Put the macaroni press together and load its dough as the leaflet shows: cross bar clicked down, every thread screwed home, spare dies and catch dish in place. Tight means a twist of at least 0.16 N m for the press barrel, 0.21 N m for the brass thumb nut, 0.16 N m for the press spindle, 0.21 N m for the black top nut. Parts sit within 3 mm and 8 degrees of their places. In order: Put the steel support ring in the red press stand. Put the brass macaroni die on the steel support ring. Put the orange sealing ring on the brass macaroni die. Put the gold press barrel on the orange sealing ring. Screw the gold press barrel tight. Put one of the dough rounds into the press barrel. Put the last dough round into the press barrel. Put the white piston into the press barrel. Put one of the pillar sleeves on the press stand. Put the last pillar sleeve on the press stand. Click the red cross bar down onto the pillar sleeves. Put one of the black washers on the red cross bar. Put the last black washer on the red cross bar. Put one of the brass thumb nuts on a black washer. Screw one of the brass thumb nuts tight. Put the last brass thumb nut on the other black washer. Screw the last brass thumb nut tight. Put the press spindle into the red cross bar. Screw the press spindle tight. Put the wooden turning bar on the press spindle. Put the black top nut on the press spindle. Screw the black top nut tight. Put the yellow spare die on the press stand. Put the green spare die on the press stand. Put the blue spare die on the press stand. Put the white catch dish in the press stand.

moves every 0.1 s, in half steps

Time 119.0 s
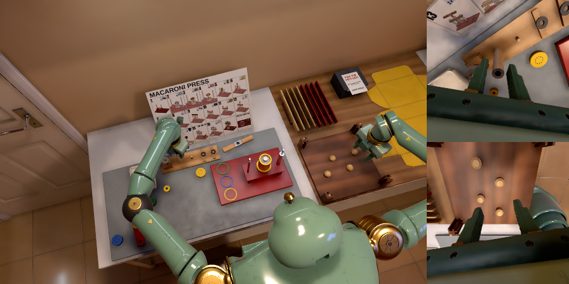C565 R621767363500600500547500412050e672724312 L443786371500600500586500449032e427726301

hold
hold
L501498499500500500476
hold
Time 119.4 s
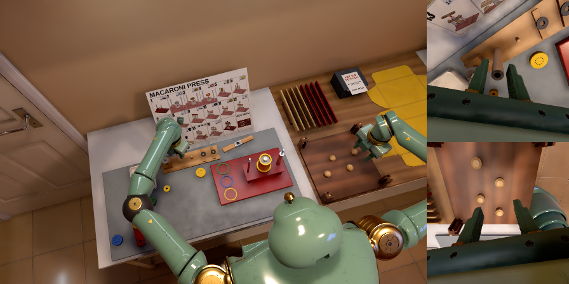C565 R621767363500600500547500412050e672724312 L443786371500600500586500449018e427727301

L500500500
hold
hold
hold
L499474499
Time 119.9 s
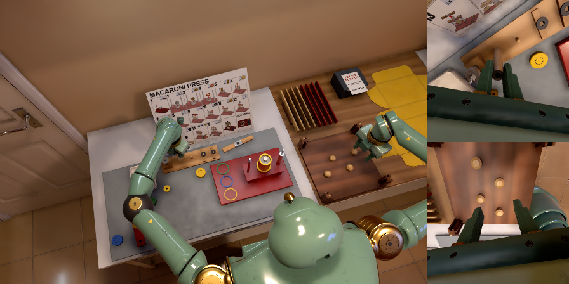C565 R621767363500600500547500412050e672724312 L443786371500600500586500449017e427727301

L503450497
L519438493
L539436489
L559434485
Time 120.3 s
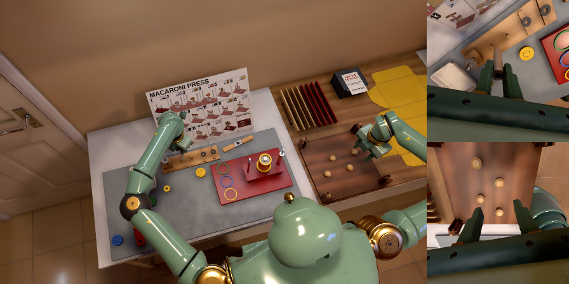C565 R621767363500600500547500412050e672724312 L449772369499600500586501449017e427720301

L574434480
L582436479
L585438479499502499500
L584440478
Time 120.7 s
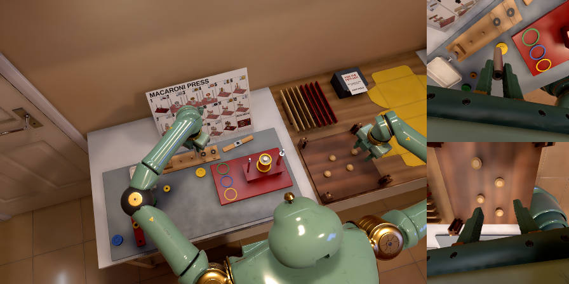C565 R621767363500600500547500412050e672724312 L467758365499600500586501448017e431710303

L585440476
L586442478
L586442478
L586444478
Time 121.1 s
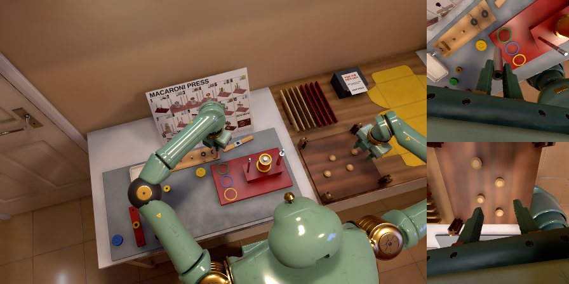C565 R621767363500600500547500412050e672724312 L486746360500600500586500448017e439699305

L588446476
L589448478
L588450479
L581460478
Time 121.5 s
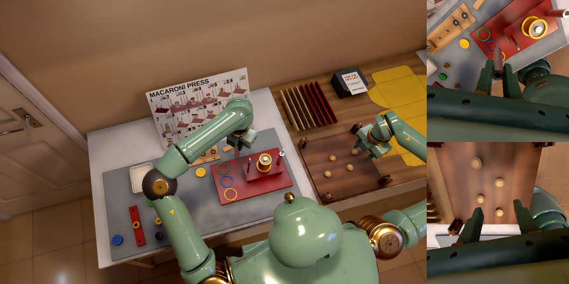C565 R621767363500600500547500412050e672724312 L505735356500600500585500448017e451689308

L571474480
L549496487
L525514493
L508514497
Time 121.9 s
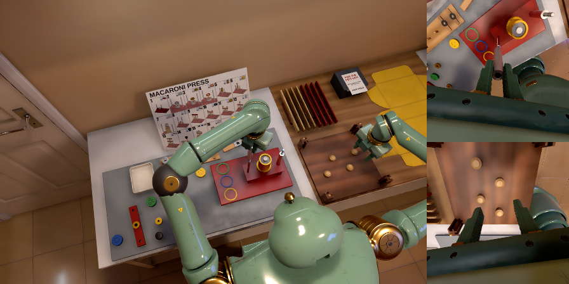C565 R621767363500600500547500412050e672724312 L515735353500600500585500448017e458686309

hold
hold
hold
L501502499
L501506499
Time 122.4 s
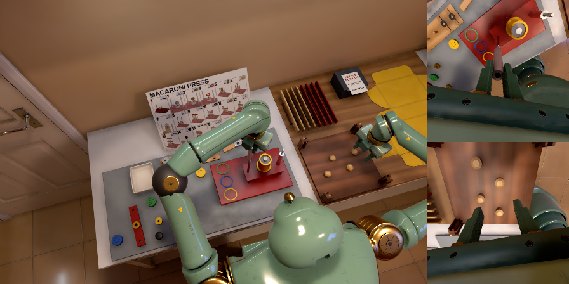C565 R621767363500600500547500412050e672724312 L515735353500600500585500448017e458687310

L500508497499500501500
L500510497
L501510499
L500510500
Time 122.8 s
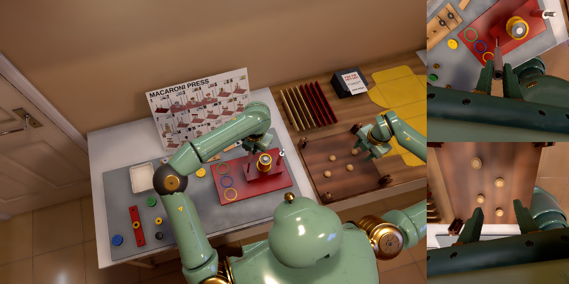C565 R621767363500600500547500412050e672724312 L515737353499600499585500448017e458688310

L499510499
L499510499
L499508499
L500510500
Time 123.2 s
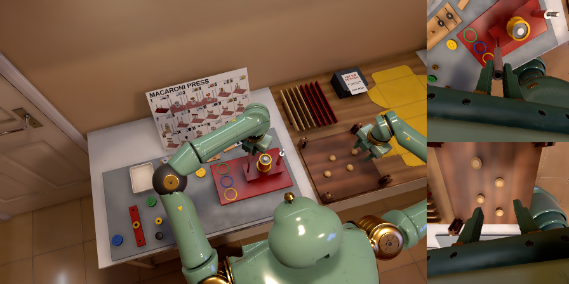C565 R621767363500600500547500412050e672724312 L515740353500600499585500448017e457689311

L501510499
L500510497
L500510497
L499508499
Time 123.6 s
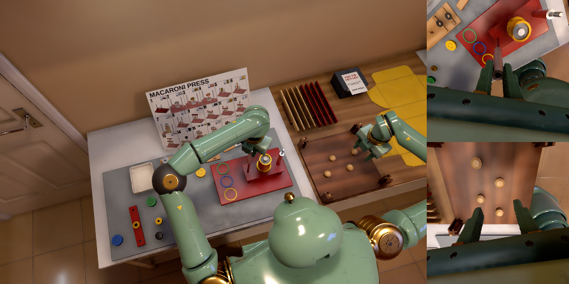C565 R621767363500600500547500412050e672724312 L515742353500600500585500448017e457690311

L500508500
L500498500
hold
hold
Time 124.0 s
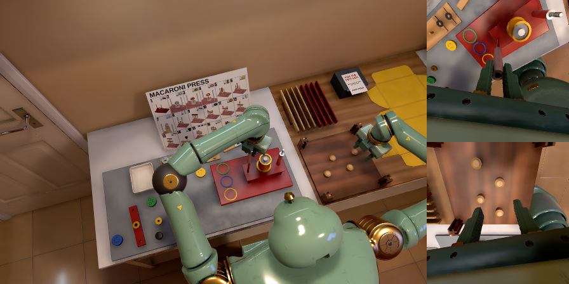C565 R621767363500600500547500412050e672724312 L515742353500600499585500448017e457690311

hold
hold
hold
L501500499
L504502498501500499500
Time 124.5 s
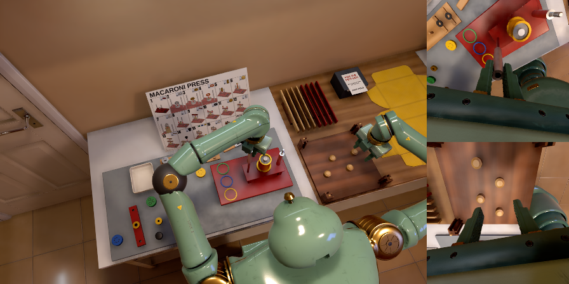C565 R621767363500600500547500412050e672724312 L515742353500600500585500448017e457690311

hold
L501500499
hold
L499500499
hold
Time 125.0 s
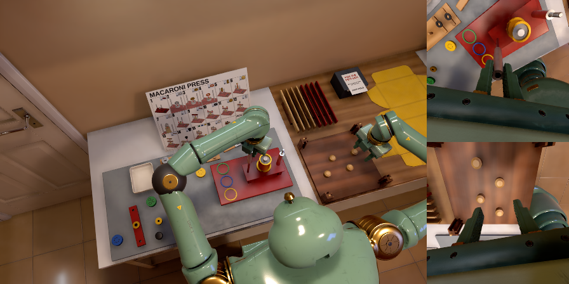C565 R621767363500600500547500412050e672724312 L515743353500600500586500448017e457690311

hold
hold
L500524497
L499550499
